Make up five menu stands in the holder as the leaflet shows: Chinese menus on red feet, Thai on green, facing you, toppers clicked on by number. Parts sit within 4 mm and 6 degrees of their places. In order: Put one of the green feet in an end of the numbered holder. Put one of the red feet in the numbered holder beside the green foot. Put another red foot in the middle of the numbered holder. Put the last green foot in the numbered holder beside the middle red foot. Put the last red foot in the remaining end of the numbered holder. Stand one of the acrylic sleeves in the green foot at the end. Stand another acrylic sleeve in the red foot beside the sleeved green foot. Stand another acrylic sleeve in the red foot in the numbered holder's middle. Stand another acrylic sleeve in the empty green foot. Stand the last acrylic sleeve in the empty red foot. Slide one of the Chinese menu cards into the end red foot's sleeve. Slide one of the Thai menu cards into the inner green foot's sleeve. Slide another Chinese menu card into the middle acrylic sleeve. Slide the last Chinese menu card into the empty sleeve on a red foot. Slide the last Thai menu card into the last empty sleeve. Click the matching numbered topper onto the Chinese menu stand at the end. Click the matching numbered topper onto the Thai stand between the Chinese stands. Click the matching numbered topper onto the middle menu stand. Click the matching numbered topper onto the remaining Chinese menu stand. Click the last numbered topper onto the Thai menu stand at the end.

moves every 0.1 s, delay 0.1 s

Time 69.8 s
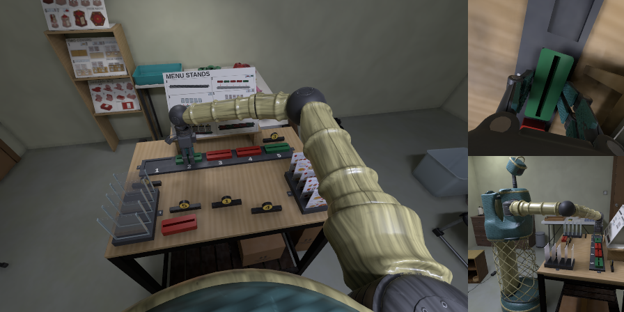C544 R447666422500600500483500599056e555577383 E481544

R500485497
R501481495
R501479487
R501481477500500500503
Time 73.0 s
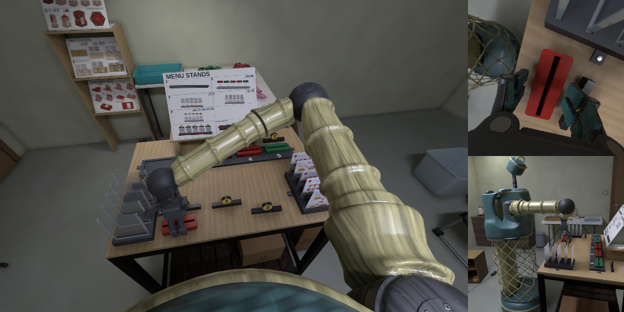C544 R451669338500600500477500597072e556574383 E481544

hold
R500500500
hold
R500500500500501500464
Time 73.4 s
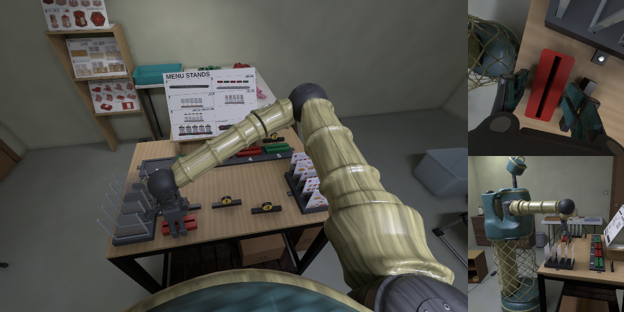C544 R451669338500600500477500597072e555574383 E481544

hold
hold
hold
hold
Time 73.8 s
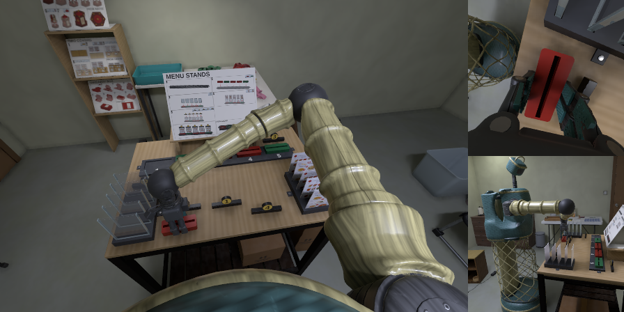C544 R451669338500600500478500598049e556574383 E481544

hold
R499499500
R499494500
R500486500
R501474502
R501465506
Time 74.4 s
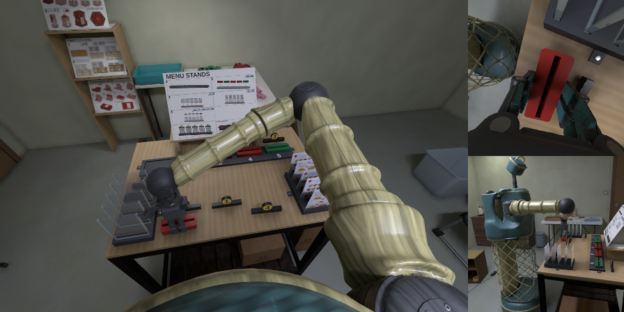C544 R451666338500600501478499598049e556572383 E481544

R501464516e514481498
R501469526
R500480539
R498490549
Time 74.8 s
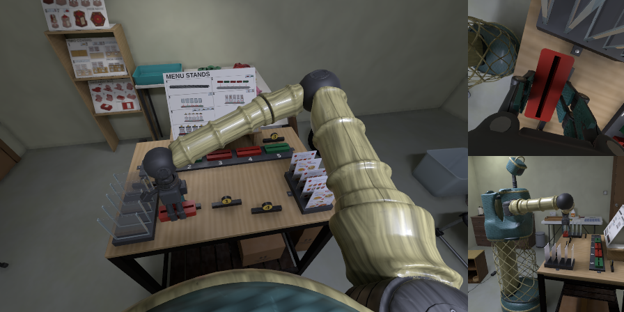C544 R452651345500600500478500598049e562564382 E481544

R494498555500501500500e508502499
R491503558e502506500
R486506557501502500500e493509502
R479505556501502500500
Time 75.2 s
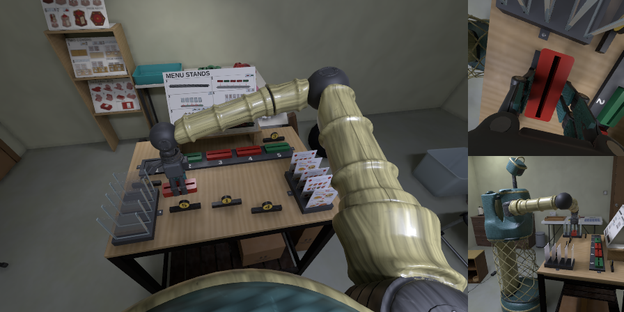C544 R450649368500600499479501598049e565563381 E481544

R473505553501502500500
R469506550
R465505546502501501500
R461505542502501501500e460511500
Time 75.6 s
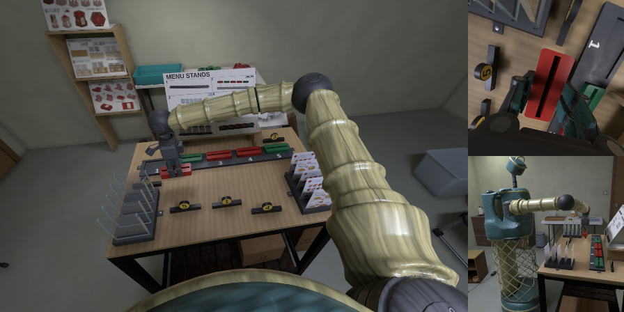C544 R439652392501600499482501598049e555567382 E481544

R460504536e457514499
R462504530501501500500e457511497
R465505524
R469506519
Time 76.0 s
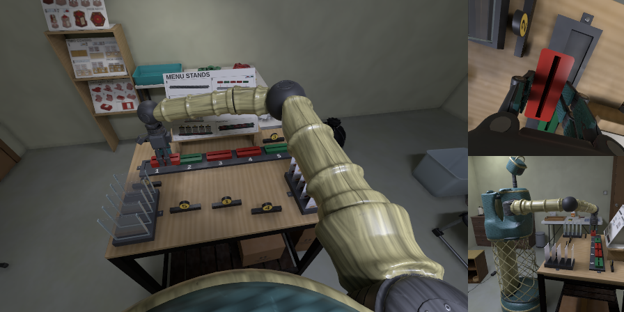C544 R425654407501600499483501599049e537572382 E481544

R474508515
R480511510
R488513504
R495514500
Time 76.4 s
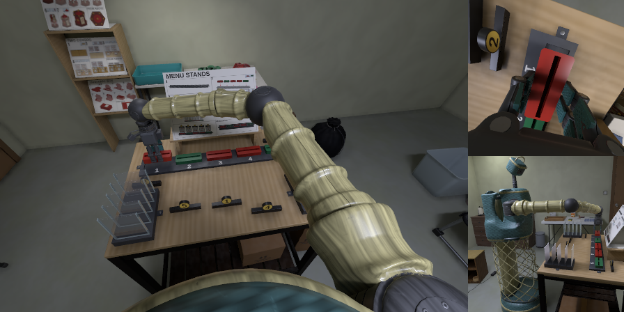C544 R412657416501600499484501599049e523576380 E481544

R499510500
R500504499
R500501499
hold
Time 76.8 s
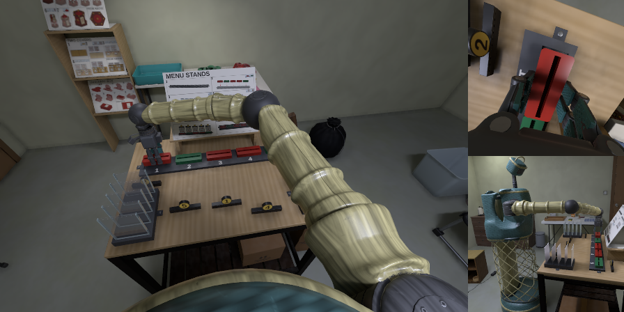C544 R410662417500600500484500599049e521578379 E481544

hold
R499502499505500499500
R498504499510500498500
R497504498508500499500
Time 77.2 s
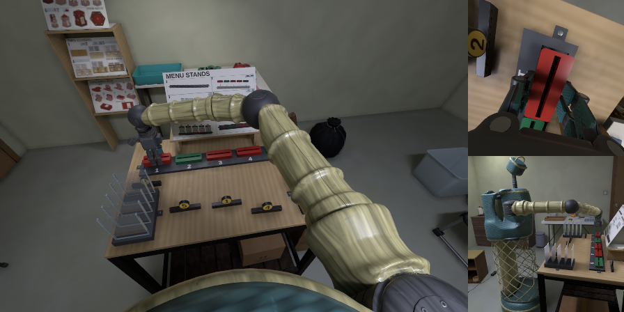C544 R410663417501600505484495599049e521578379 E481544

R498505498504500499500
R499505497
R497503496
R497502497498500501500
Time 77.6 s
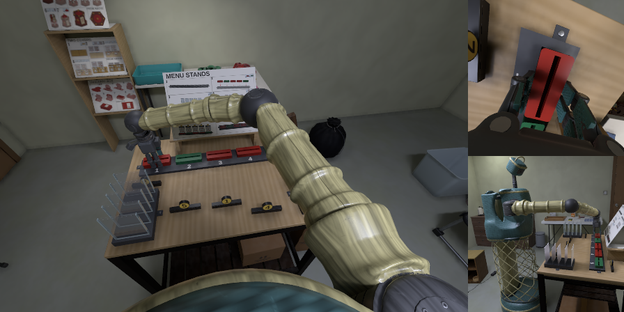C544 R409665416503599511483490598049e520576379 E481544

R499503499496500501500
R500505501493500502500
R501506502492500502500
R501504501495500502500
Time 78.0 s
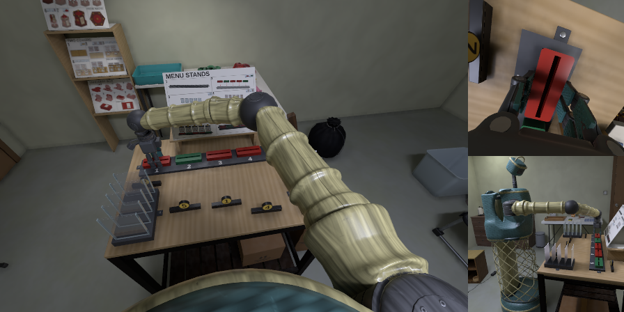C544 R409667416501600503483497599049e519579379 E481544

hold
hold
R500500500500500500500
hold
hold
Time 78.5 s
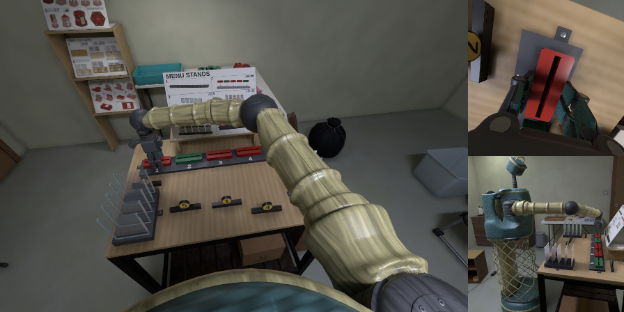C544 R410667416500600500484500599049e520581379 E481544

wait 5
R500500500500500500510
R500500500500500500507
hold
hold
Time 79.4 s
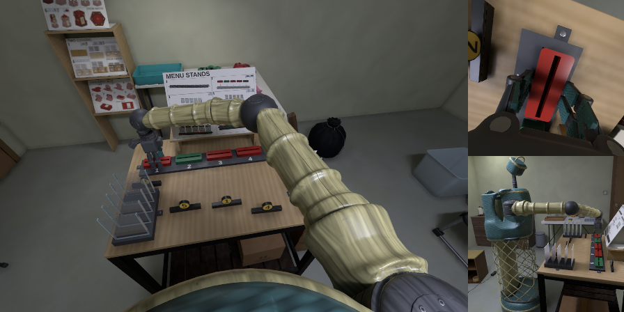C544 R410667416500600500484500599059e520581379 E481544

R500498499
R499494499
R499487499
R499479498
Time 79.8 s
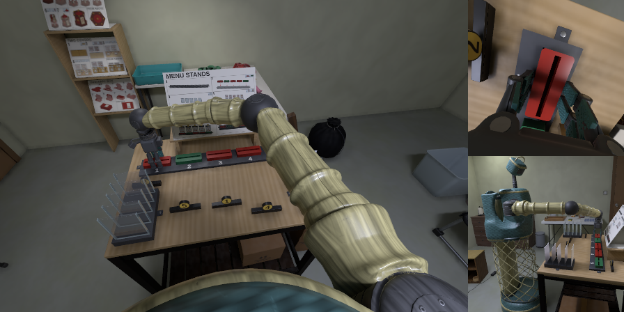C544 R410666416500600500484500599056e520580379 E481544

R499472494
R499465484
R498460473500500500489
R496459464
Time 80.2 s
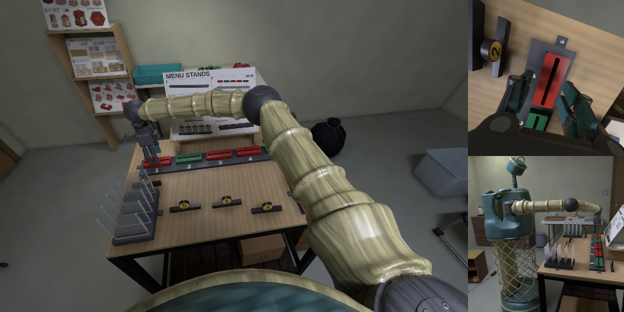C544 R409656414500600501483499599056e522573379 E481544

R496460459499500500482
R496461458
R496463459499500499494
R496468461
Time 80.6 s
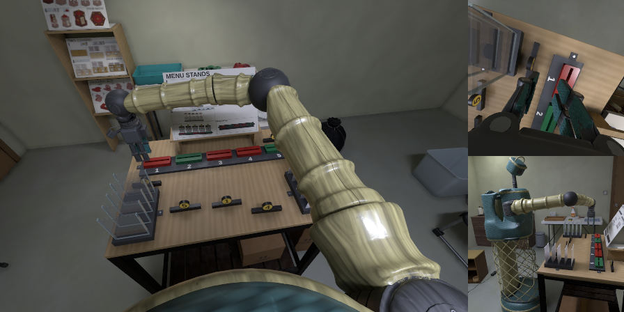C544 R407636396499600501483499599036e525561379 E481544

R495472464
R496479468e499490498
R497485471
R497490474
